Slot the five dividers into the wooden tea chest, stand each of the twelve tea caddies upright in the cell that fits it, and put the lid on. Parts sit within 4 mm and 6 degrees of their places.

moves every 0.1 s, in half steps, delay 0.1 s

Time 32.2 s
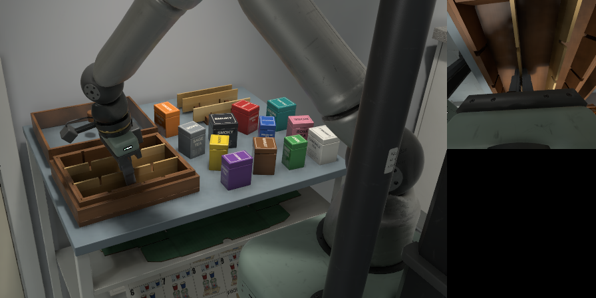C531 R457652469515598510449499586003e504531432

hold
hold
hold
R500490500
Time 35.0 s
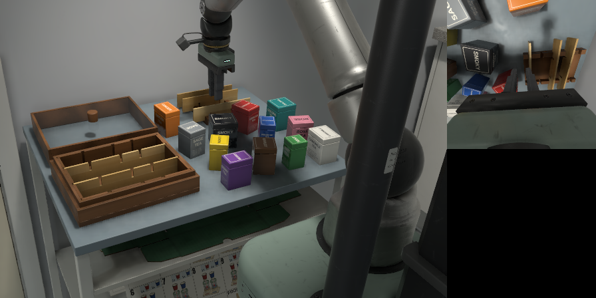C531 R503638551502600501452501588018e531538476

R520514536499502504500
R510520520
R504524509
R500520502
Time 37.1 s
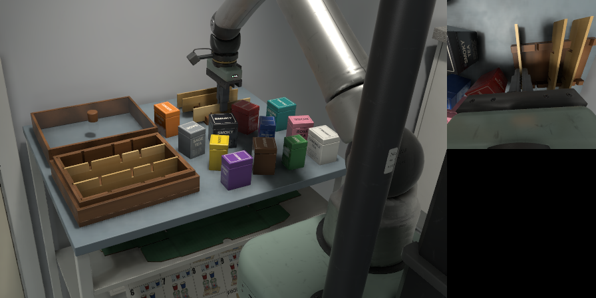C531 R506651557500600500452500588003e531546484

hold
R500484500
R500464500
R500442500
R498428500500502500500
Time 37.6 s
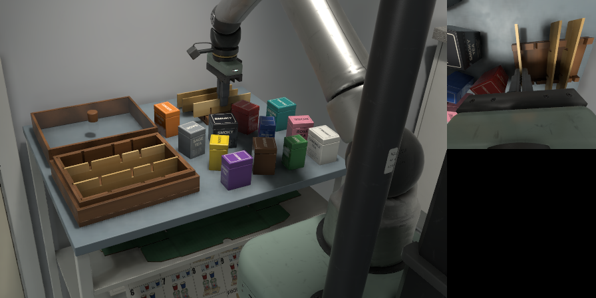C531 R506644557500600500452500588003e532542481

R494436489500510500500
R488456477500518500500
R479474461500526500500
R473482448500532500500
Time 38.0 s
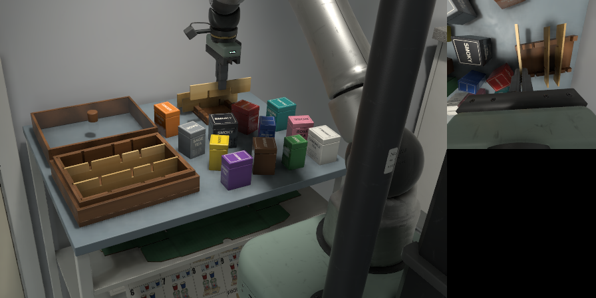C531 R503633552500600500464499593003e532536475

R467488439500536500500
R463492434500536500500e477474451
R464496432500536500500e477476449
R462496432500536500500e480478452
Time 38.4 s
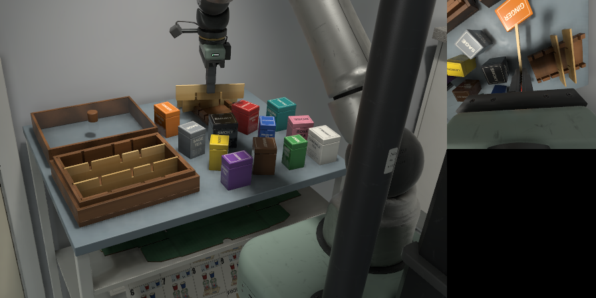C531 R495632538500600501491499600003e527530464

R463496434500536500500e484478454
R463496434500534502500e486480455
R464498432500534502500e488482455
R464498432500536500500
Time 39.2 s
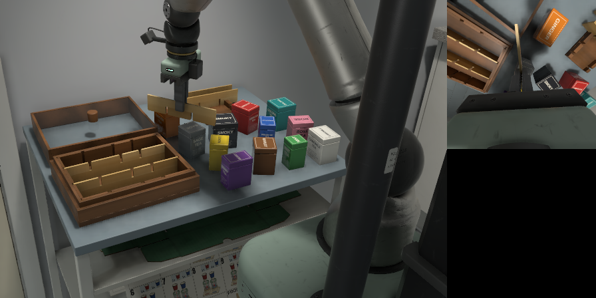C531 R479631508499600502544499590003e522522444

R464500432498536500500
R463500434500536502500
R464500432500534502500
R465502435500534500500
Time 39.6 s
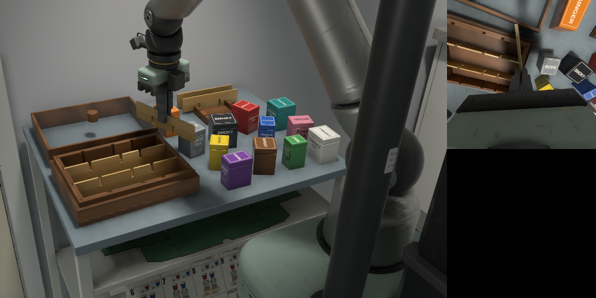C531 R470631494498600502567500575003e520521436

R470506442500536500500
R474510453500534502500
R480520466500528502500
R488528479500522500500
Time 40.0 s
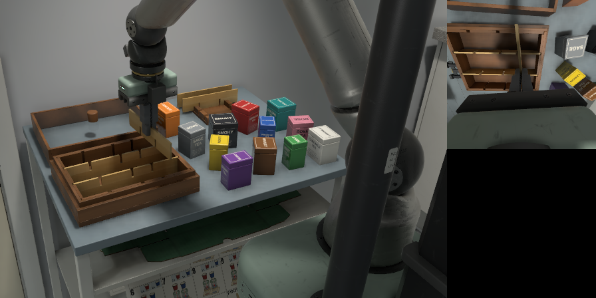C531 R465633483498600502583500556003e518521430

R494528489500512500500
R498522498
R500512500
hold
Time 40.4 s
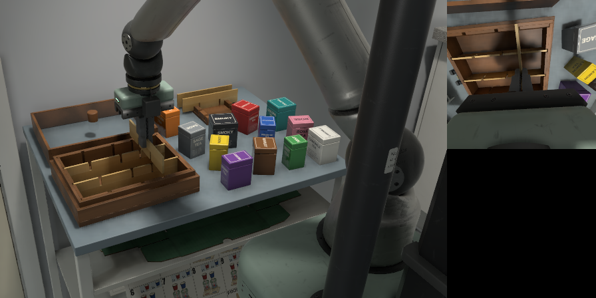C531 R464638482499600502586500551003e515523430

hold
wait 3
R500506500
R500512500
R500512498
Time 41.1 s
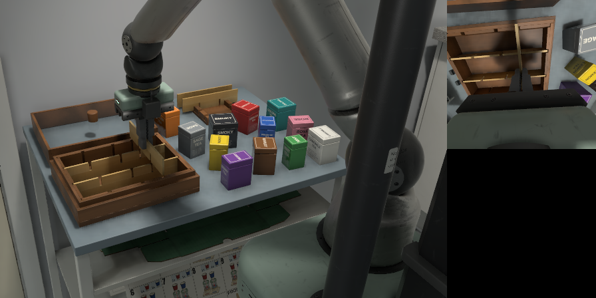C531 R464639482499600503586500551003e514523430

R503508496
R502510498
R500514500500500498500
R498522502498500498500e480514500
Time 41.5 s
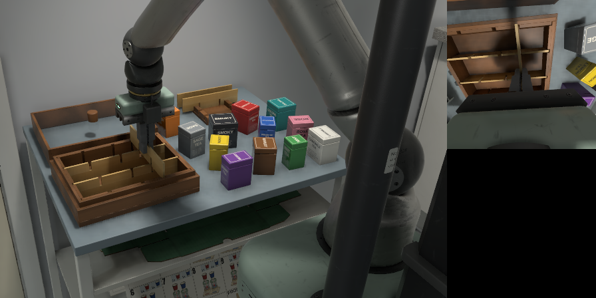C531 R464642481499600503586500551003e513524431

R498530500496500497500
R500532500
R500530500
R500520500
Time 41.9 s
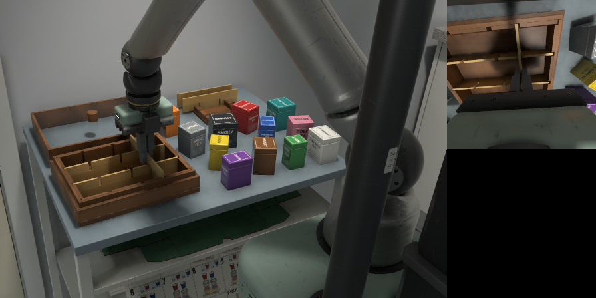C531 R464648481500600501586499551003e509527432

R500512500
R500506500
hold
R500502500500500500500
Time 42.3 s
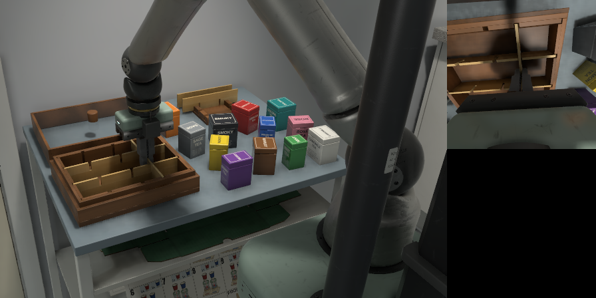C531 R464650481501600500586499551003e508528433

hold
R500500500500500500515
hold
hold
hold
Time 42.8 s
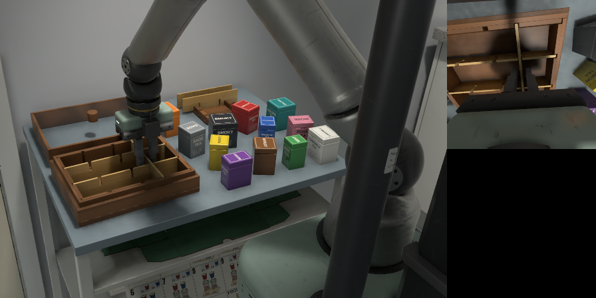C531 R464650481501600500586499551018e508528433

R500498500
R500488500
R500476500
R500464500
R500458502
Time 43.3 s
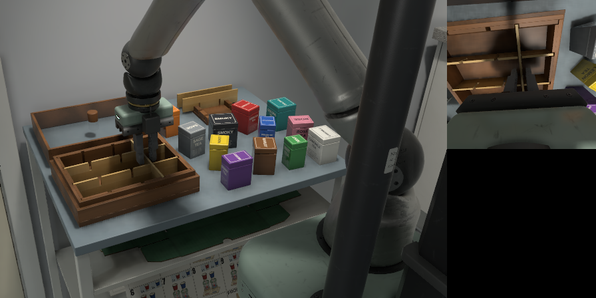C531 R464645481500600500586499551018e510526432

R503464515500492500500
R509476530500482500500
R515486552500472500500
R522490569500466500500
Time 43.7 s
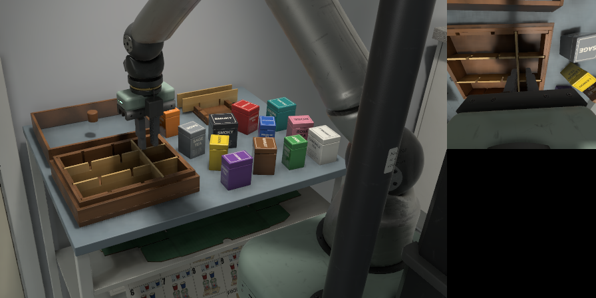C531 R466639488500600501579499561018e514524435

R524494580500464500500
R525496584500464500500
R525498586500464500500
R526500588500464500500
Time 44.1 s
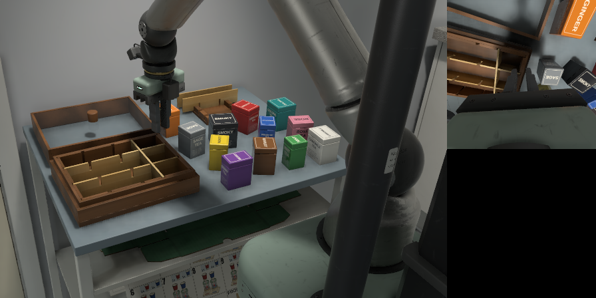C531 R471638506500600500559500581018e515527446

R527500586500464500500
R527500586500466500500
R525500586500466500500
R525500586500464500500
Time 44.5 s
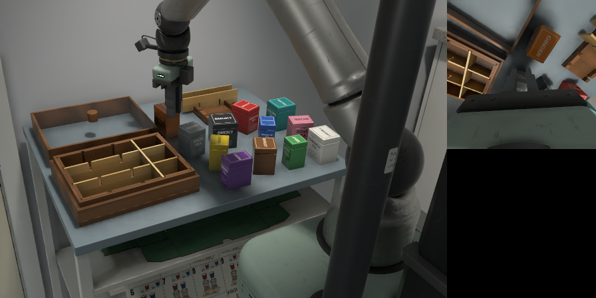C531 R477638525500600500535500594018e517532459

R526500588502464500500e507532552
R526500588502464500500
R525500586500464500500
R527500586500464500500
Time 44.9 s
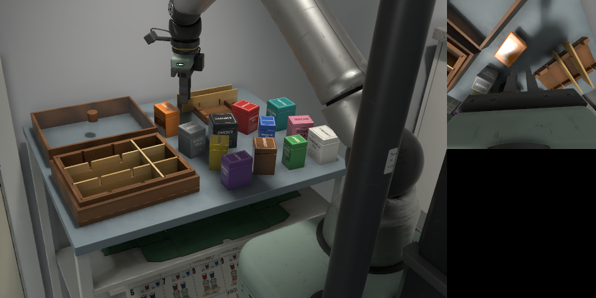C531 R483638544500600500508500600018e520540471

R525500586500466500500
R525500586500466500500
R524502588500464502500
R525502584502464502500
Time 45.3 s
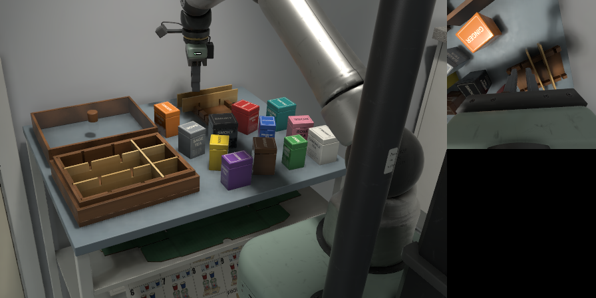C531 R489638564500600499481501598018e524552485

R523504573502464500500
R517506562500466500500
R514512547500472500500
R509518530502480500500
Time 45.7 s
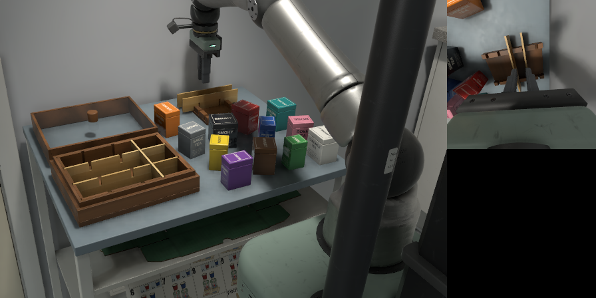C531 R493639577500600499457501590018e527567495

R504522513502490500500
R501524504
R500516500500500500500
hold
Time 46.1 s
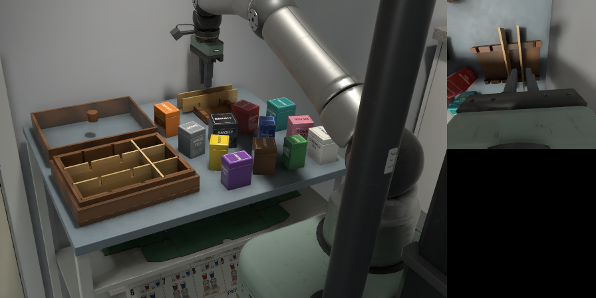C531 R493644579500600500452500588018e528570497

hold
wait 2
R500518500
R500536502
R500536502
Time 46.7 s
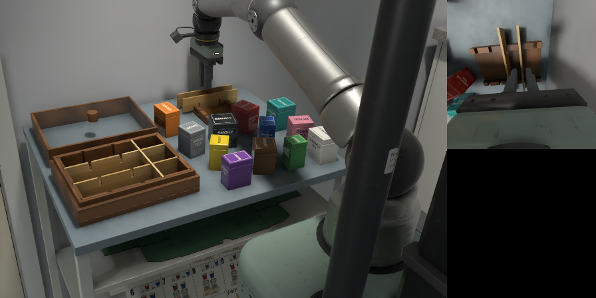C531 R493647579500600500452500588018e527572497

R500524500
R500514500
R500508500
hold
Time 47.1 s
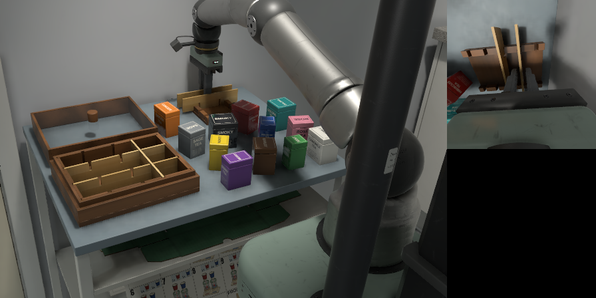C531 R493651579500600500453500588018e527573498

R500500500
R500502500500500500482
hold
hold
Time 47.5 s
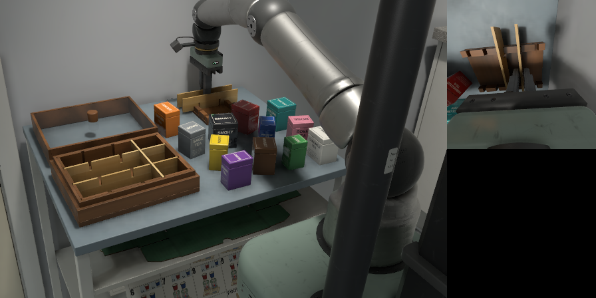C531 R493651579500600500453500588003e527573498

hold
hold
hold
R500482500
R500464500
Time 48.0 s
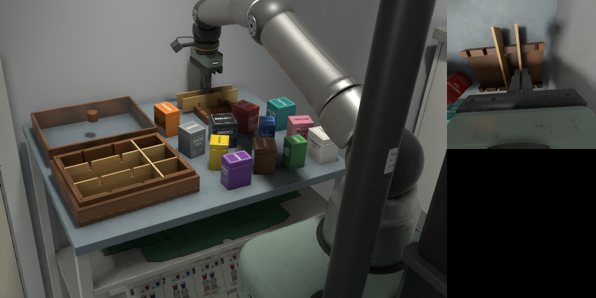C531 R493650579500600500452500588003e527573497

R500440500
R498428498
R495436485500508500500
R489456470500518500500
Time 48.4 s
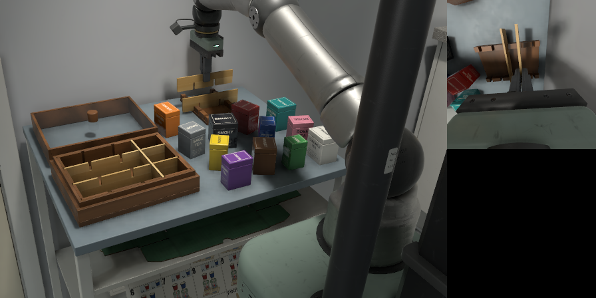C531 R493637578500600500455500589003e528566495

R479472447500528500500
R473482428500534500500
R469488415500536500500e476422434
R466492410500536500500
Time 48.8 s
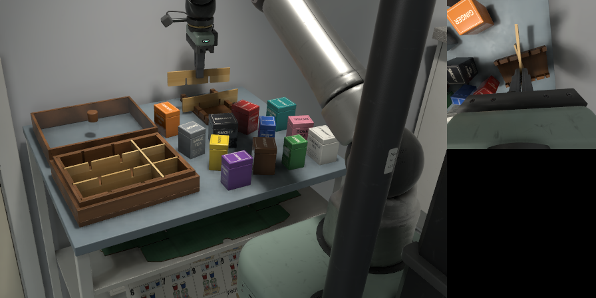C531 R487632563500600501477499597003e524550484

R464494408500536500500
R466496408500534500500
R466496408500534500500
R467496406500536502500
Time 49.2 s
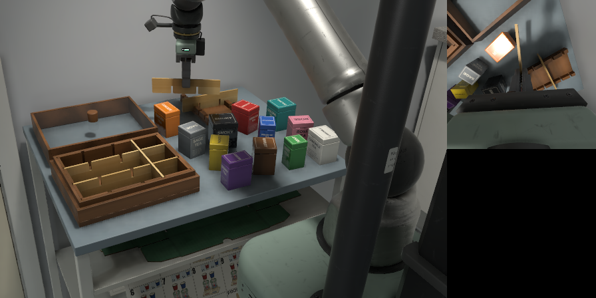C531 R480631543500600502504498600003e520538469

R466496408500536502500
R466498408498536500500
R464500408498534500500
R466498408500536500500
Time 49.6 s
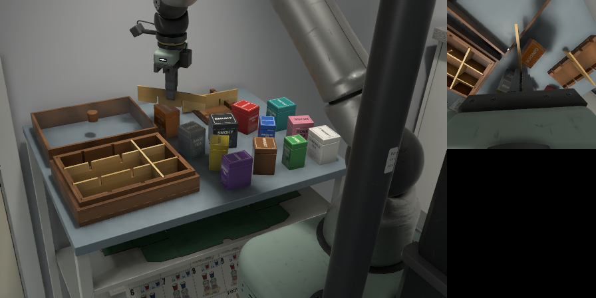C531 R472631523499600502531499595003e518530456

R466498408500536500500
R466500408500536500500
R466500408500536502500e489484439
R466498408500534502500
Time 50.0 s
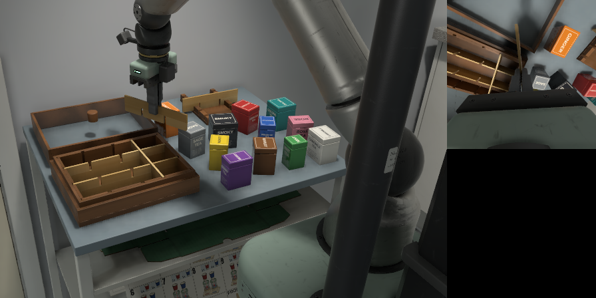C531 R464631502499600502557499582003e516525442

R464500408500534500500
R465502412500536500500
R470506421500536502500
R478510435498534502500
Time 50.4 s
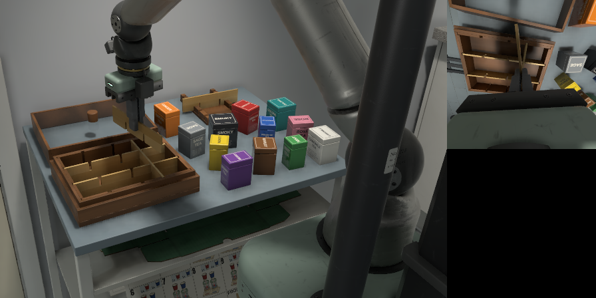C531 R457631483499600503576499564003e514523431

R484518454498528502500
R487528469500520500500
R493528484500512500500
R499524496
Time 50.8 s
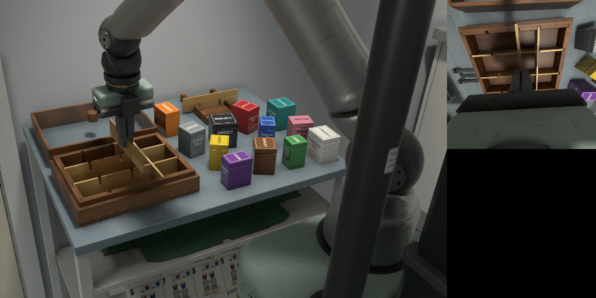C531 R454636476499600503586500551003e511525428

R502514500
hold
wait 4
R498498500
hold
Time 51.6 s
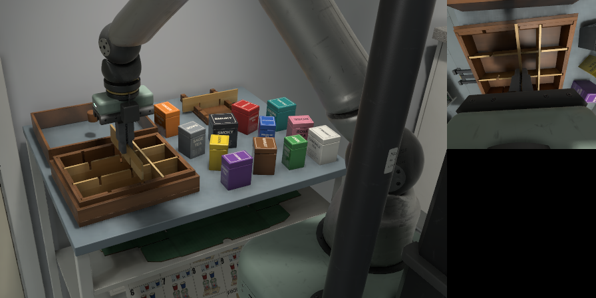C531 R454638476499600502586500551003e511525428

hold
hold
R502506500
R502512500502500498500
R502512500
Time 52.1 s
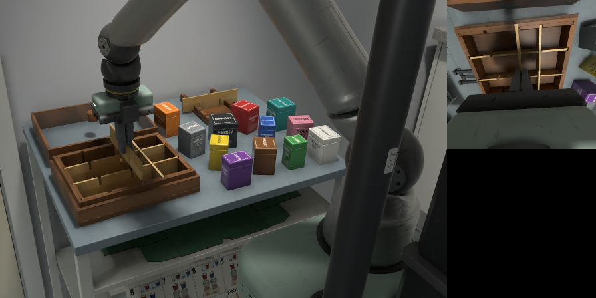C531 R454639476499600503586500551003e510525428

R502510498
R502510498
R500514500498500500500
R500522502
